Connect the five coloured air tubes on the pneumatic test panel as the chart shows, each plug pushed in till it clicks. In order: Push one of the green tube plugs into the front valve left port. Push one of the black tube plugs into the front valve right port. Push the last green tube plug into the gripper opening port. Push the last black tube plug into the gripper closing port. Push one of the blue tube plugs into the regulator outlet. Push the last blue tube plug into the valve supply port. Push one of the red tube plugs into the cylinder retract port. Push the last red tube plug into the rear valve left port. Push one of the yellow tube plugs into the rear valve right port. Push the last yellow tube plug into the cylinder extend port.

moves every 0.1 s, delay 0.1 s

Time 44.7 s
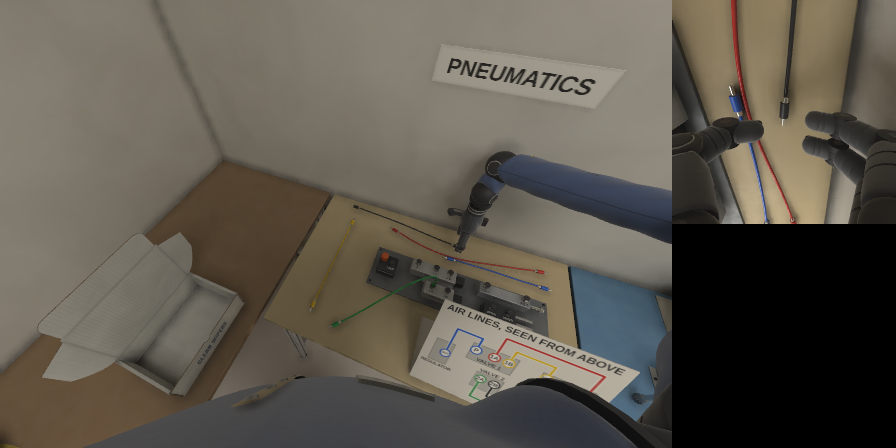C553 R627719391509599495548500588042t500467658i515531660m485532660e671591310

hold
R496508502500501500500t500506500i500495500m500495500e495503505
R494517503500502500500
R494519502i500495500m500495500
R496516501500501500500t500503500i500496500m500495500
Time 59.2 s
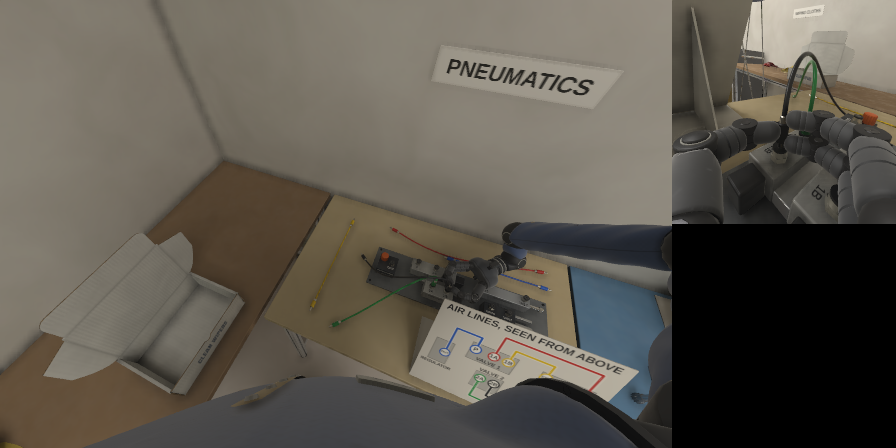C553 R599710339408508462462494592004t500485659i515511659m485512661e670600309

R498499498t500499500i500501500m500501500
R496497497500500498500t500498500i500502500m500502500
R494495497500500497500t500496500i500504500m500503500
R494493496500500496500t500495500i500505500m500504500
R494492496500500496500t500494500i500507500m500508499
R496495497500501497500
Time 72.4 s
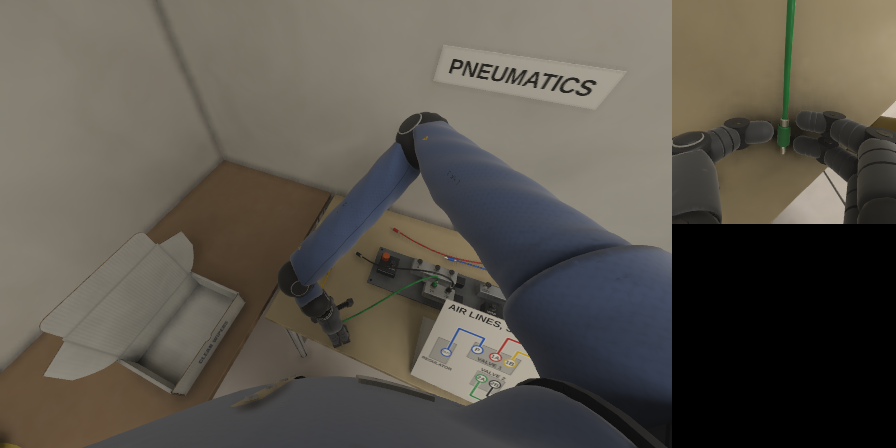C553 R507730315525597508532499405018t500479658i515520660m485520660e551586369

Rt500503500i500496500m500496500
Rt500503500i500496500m500496501
Rt500503500i500496500m500497501
Rt500499500i500496500m500502501
Rt500499500i500500501m500501501
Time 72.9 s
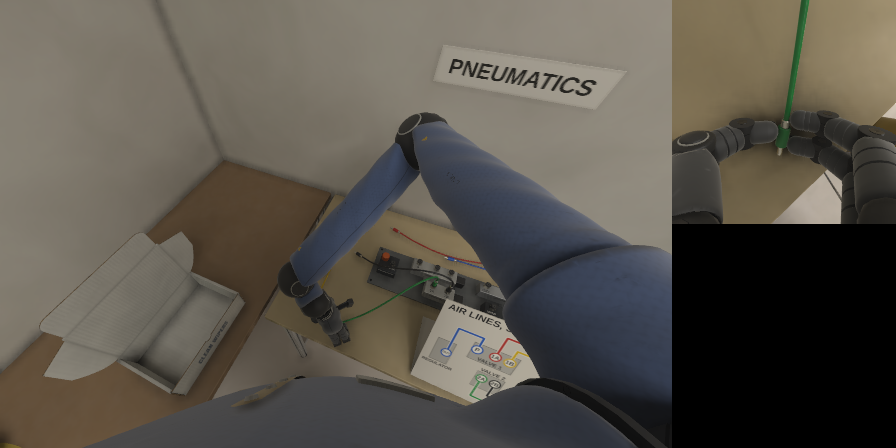C553 R507730315525596508532500405010t500482659i515515660m485514659e551586369

Rt500506497i500496498m500496499
Rt500513493i500491495m500491497
Rt500517490i500487492m500487494
Ri500487493
hold
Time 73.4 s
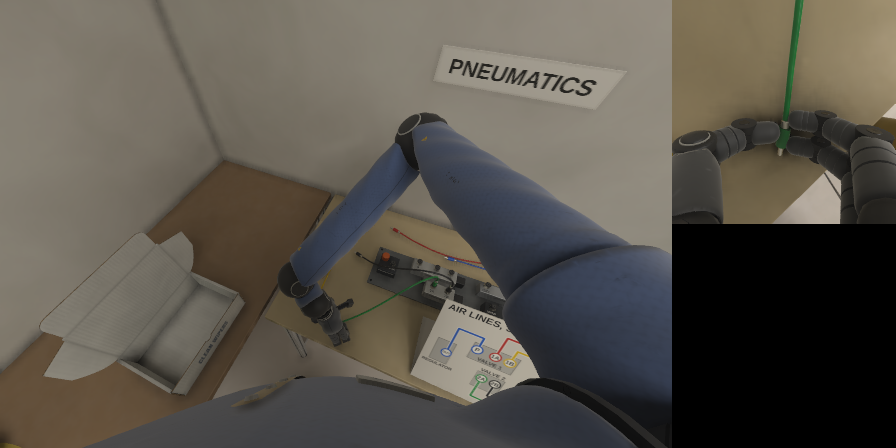C553 R507730315525596508532500405006t500485657i515513659m485513658e551586369

Rt500514492
hold
hold
R499498499
R499497499
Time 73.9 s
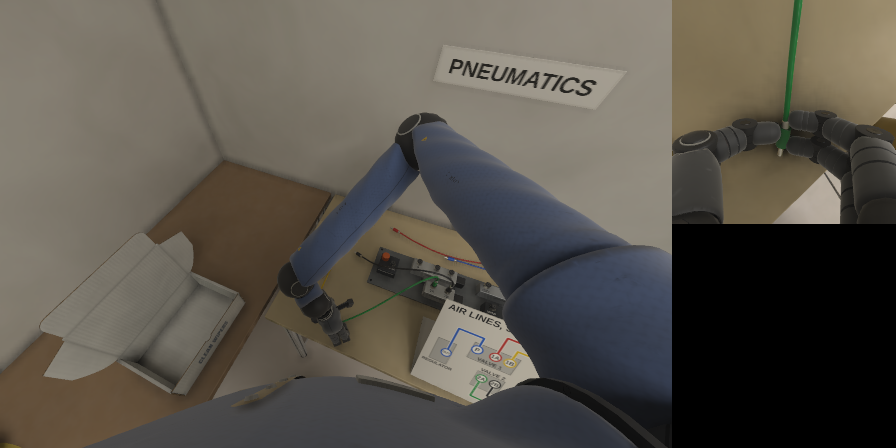C553 R507730315525596508532500405005t500485657i515513659m485513659e551586369

R499494499
R499491499
R499490499
R499490500
R499488500
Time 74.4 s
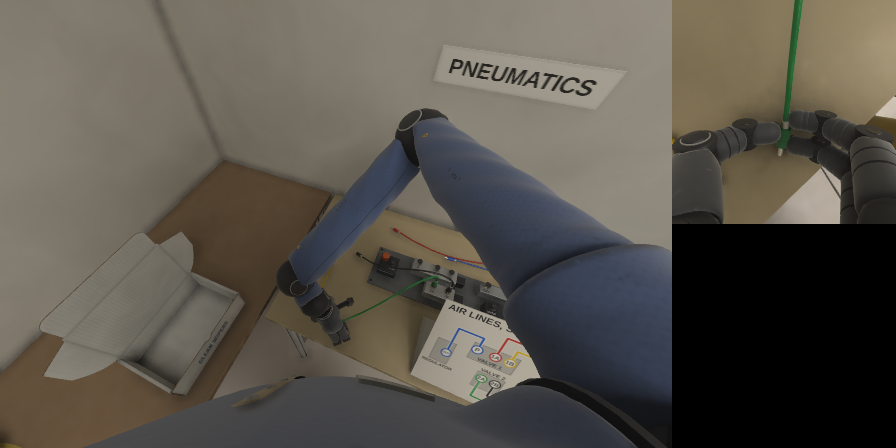C553 R507726315525596508532500405005t500485657i515513660m485513659e551583370

R499487499
R499491498
hold
R499499500
hold
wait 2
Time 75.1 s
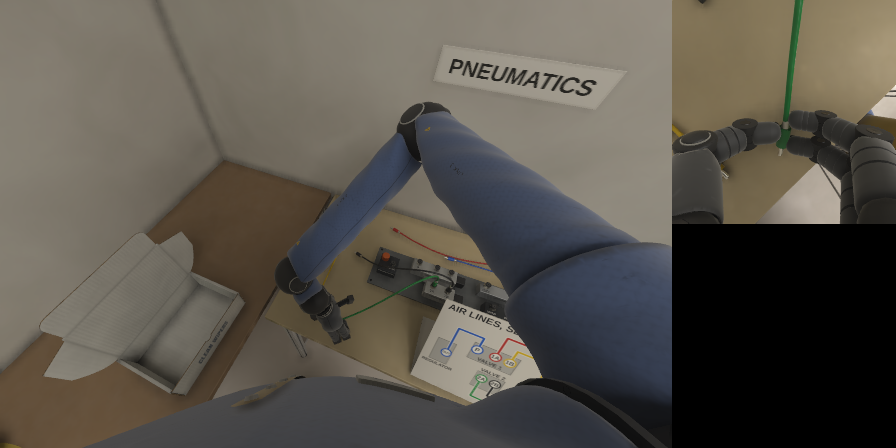C553 R507723315525596508532500405005t500485657i515513660m485513659e551581370

R501491510500502502500e514487503
R504484523501505504500
R509479537504509508500
R514480544509511511500
R516480545514512514500
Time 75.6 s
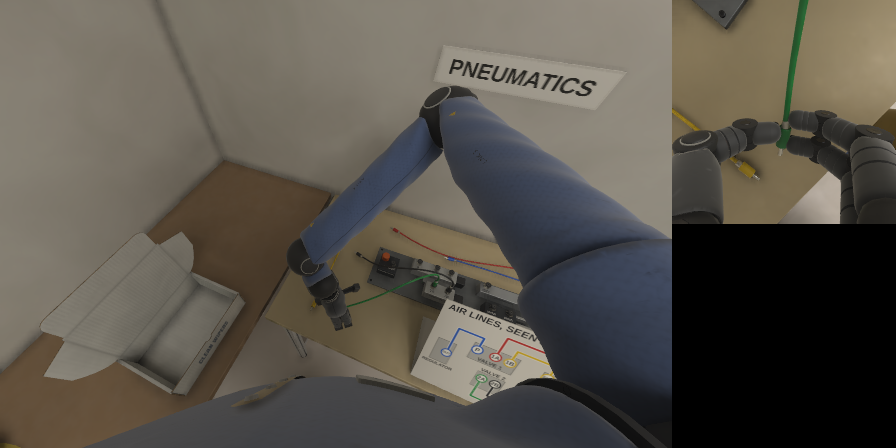C553 R511716329517598512521508403005t500485657i515513660m485513659e568571372

R516481542517512516500e565482495
R518480540519513516500e566487492
R519478540518514515500e565489488
R522475540512516514500e571484483
R525472540506518512500
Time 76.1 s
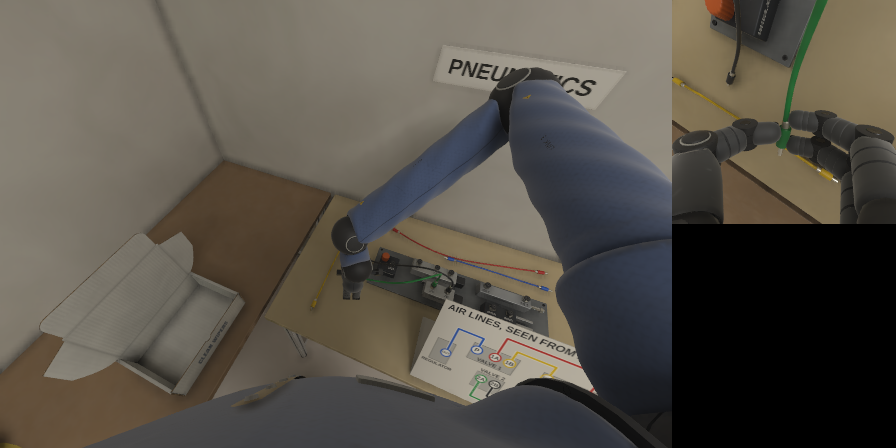C553 R518707349499593536495536407005t500486657i515513660m485513659e592565370

R529468538503519511500
R531465532501521511500
R533462526500523511500e563473472
R535461521500524510500e554470471
R535461515500525509500e554484467
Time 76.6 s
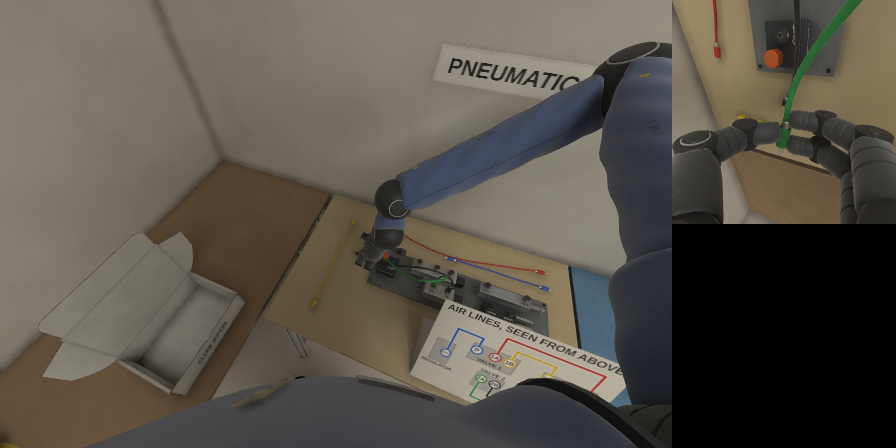C553 R534690367495592540453533418005t500486657i515513660m485513659e625552359

R536462511499526508500e553493466
R537463507498526508500
R536464505498526507500
R535466502497526506500
R534468500496526506500
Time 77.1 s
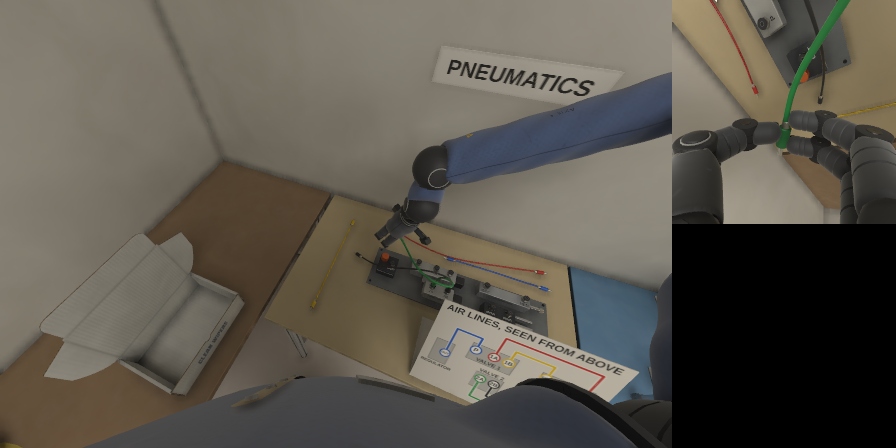C553 R555670372500592538415520452005t500486657i515513660m485513659e652541341

R533471498495526506500e526479473
R534473496493526506500e526480471
R533476496491525506500e526484470
R531479495488524506500
R529483495486523507500
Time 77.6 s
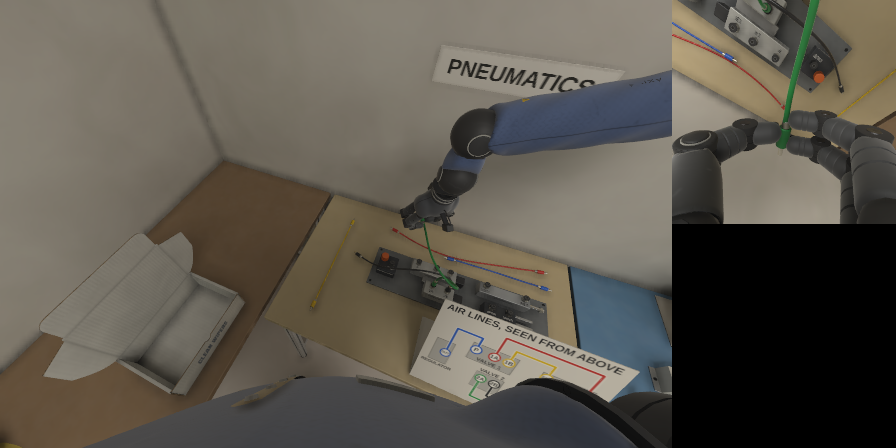C553 R573657371504597524400505494005t500486657i515513660m485513659e666531326

R528486495485522508500
R527489495484521508500
R526491494484520509500
R525494494484519510500e520507472
R525496494483519511500e519508473
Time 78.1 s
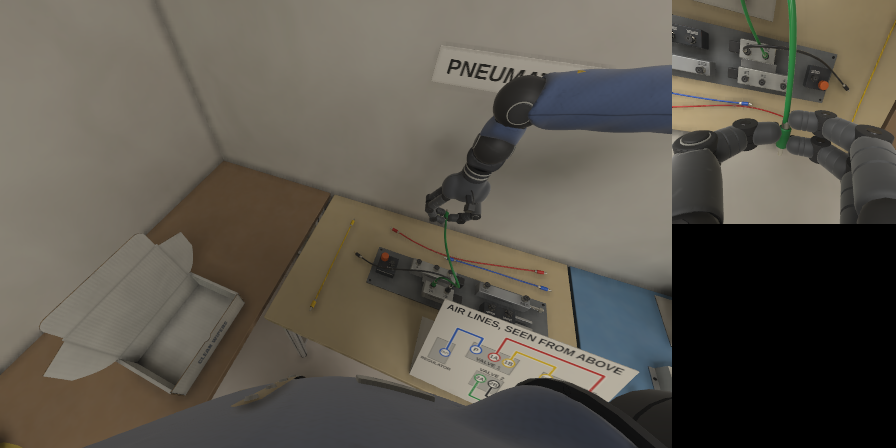C553 R587652367492600498405493532005t500486657i515513660m485513659e678532310

R524499493483518511500e515511477
R523501492483517512500e515514477
R523503491483517513500
R523504491483517514500
R522506490484517515500
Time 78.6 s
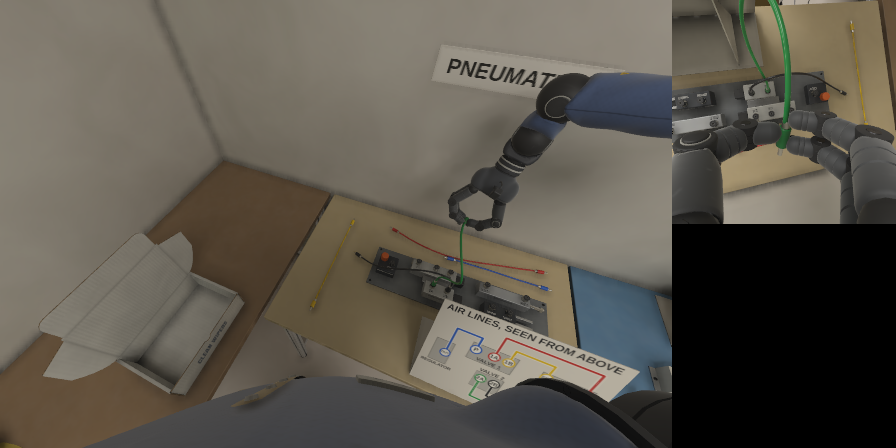C553 R599653363466591475423488563005t500486657i515513660m485513659e686539298

R522508489484517515500
R522510488485517515500
R521511487486517516500
R521514485487517517500
R522516482488518518500
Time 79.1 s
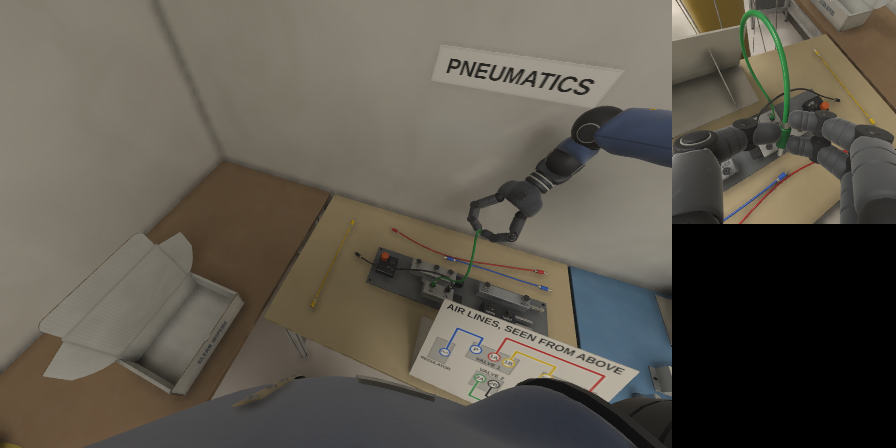C553 R609658357434569469450491586005t500486657i515513660m485513659e692549284

R523520479491519518500
R524522476494519518500
R522524474497518517500
R520525474498517516500
R517524476499515514500
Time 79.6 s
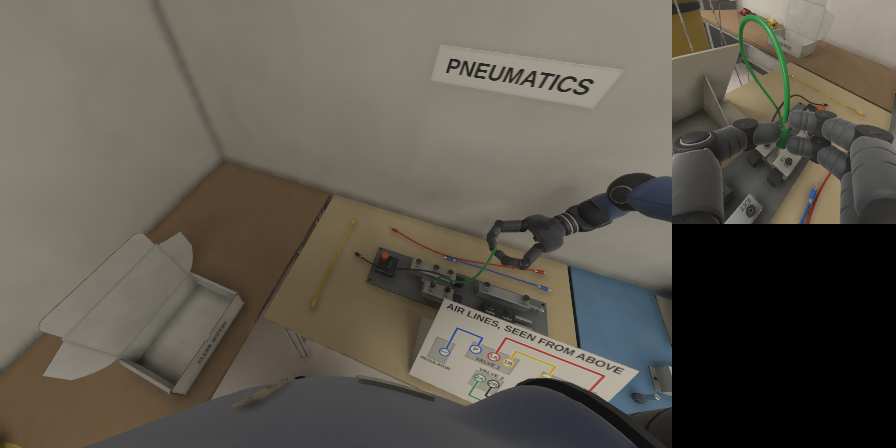C553 R620670347410542487482491598005t500486657i515513660m485513659e698560263

R514521479500513511500
R511519481501511509500
R510519481501510509500
R510519481501509509500
R508517484501507507500
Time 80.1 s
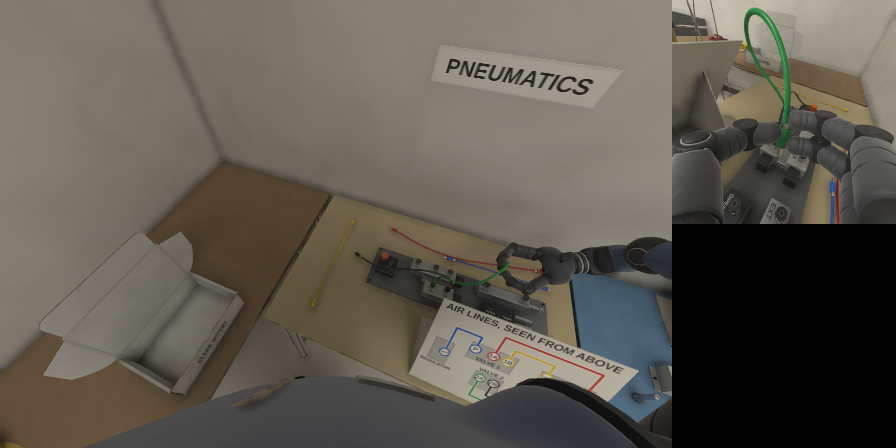C553 R627680337403525504502490599005t500486657i515513660m485513659e700564251

R505515486502506505500
R503514488502505505500
R504514487501505505500
R504514488501505505500
R504513488501505504500
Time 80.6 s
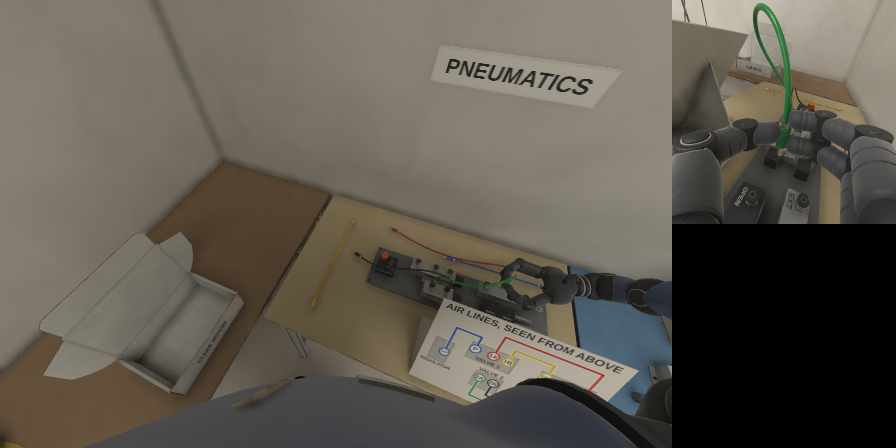C553 R630688332402516513511489599005t500486657i515513660m485513659e699569250

R503514488501505504500e496522504
R503515489501504504500e495526506
R502516490501504504500e494530505
R502516490501504504500
R501518491501503503500
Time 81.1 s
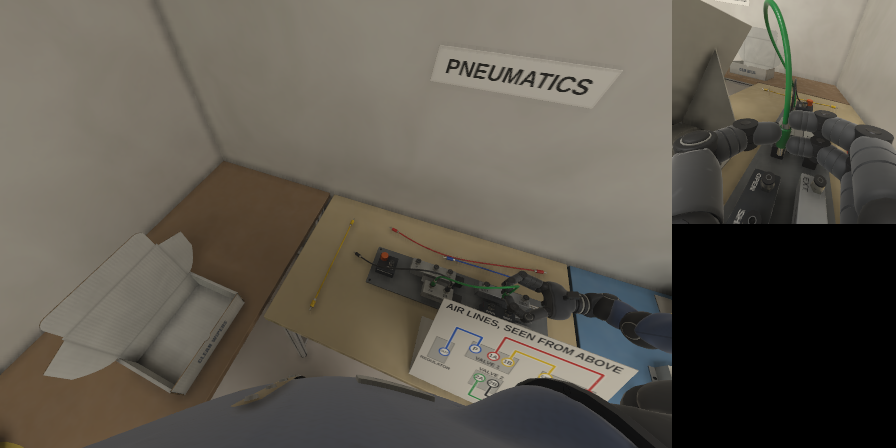C553 R633696327402510519518489598005t500486657i515513660m485513659e698576251

R500518493501502502500
R498511496
R497503498500501501500
hold
hold
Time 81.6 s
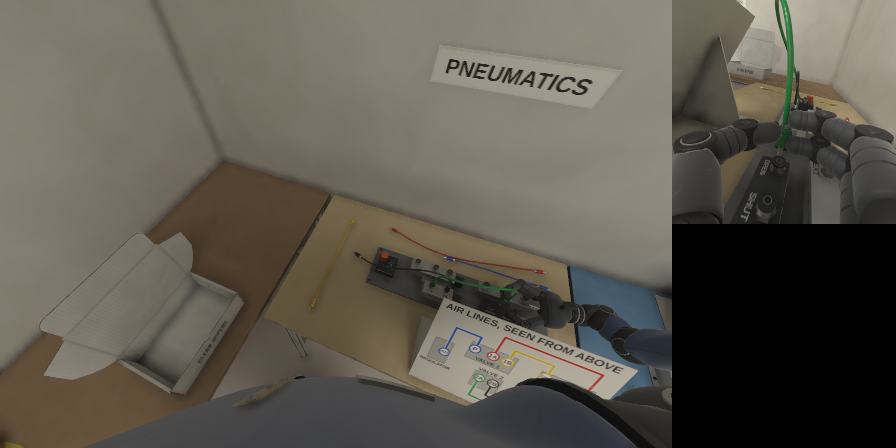C553 R633702325403507522521489597004t500486657i515513659m485513659e696586251

hold
hold
hold
R497497500
hold
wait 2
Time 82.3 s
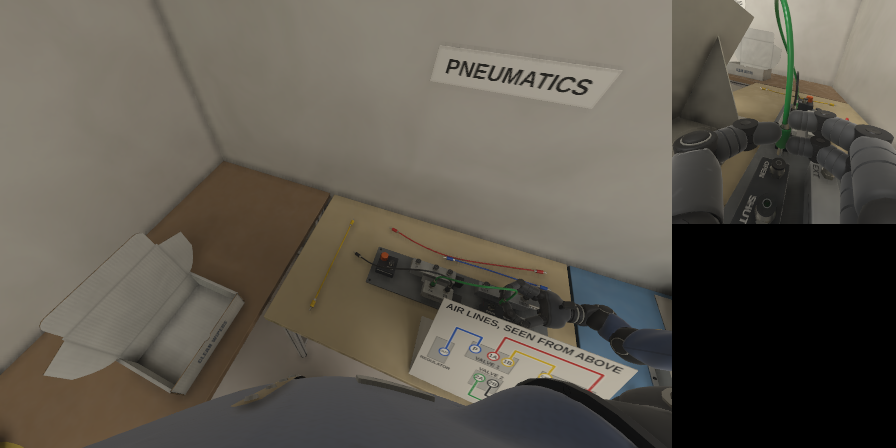C553 R633702325403507522521489597004t500486657i515513659m485513659e696586251

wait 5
R498501499501500500500
R498504500502500500500
R498506500502500499500
R497505500502500499500
R496504500
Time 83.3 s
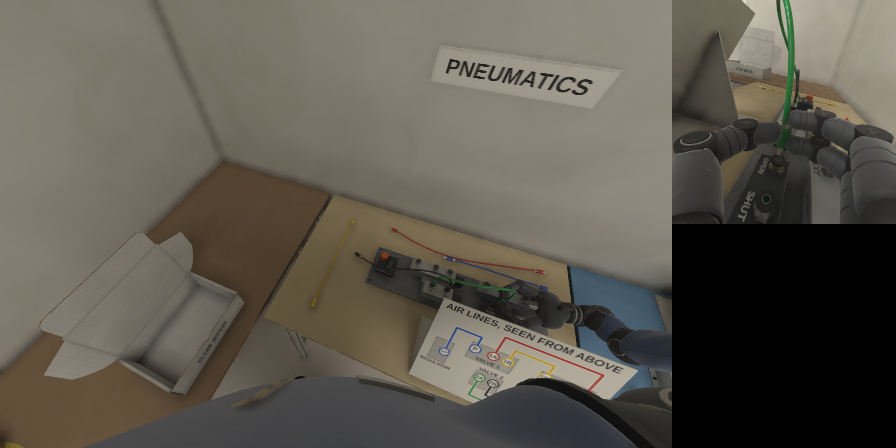C553 R633705325403507522521486597004t500486657i515513659m485513659e695589252

R495504500
R495503500
R495502500
R495501500
R496501500
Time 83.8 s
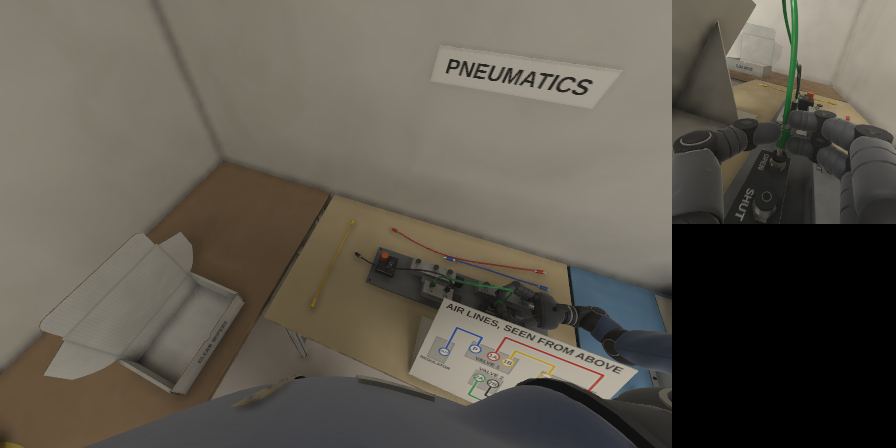C553 R632707326403507522521486597004t500486657i515513659m485513659e694591253

R497501500
R499502499
R500503498
R500503498
R499502499t500514492i500487493m500487494
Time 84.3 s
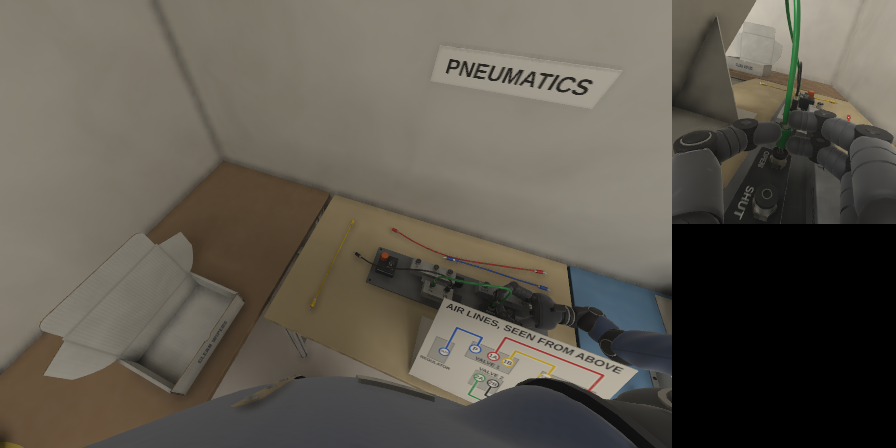C553 R631709326403507522521486597004t500486657i515513659m485513659e694593253

hold
R499499499
hold
hold
R498500499
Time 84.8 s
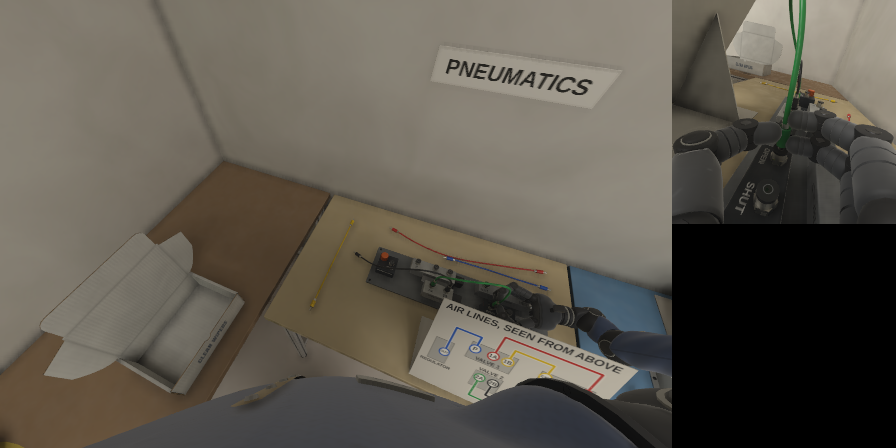C553 R632710326403507522521486597004t500486657i515513660m485513660e694593253

R498501499
R498502499
R498503500
R498504499
R498505498
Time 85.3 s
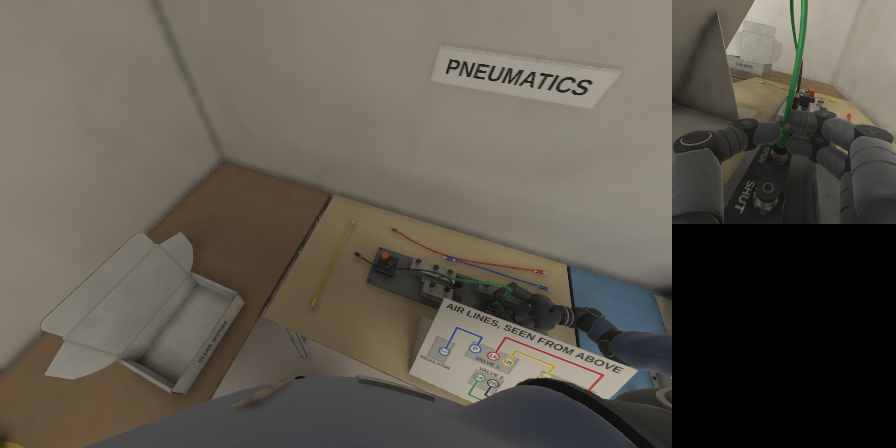C553 R632710326403507522521485597004t500486657i515513660m485513660e694594253

R498506498
R498506499
hold
hold
hold
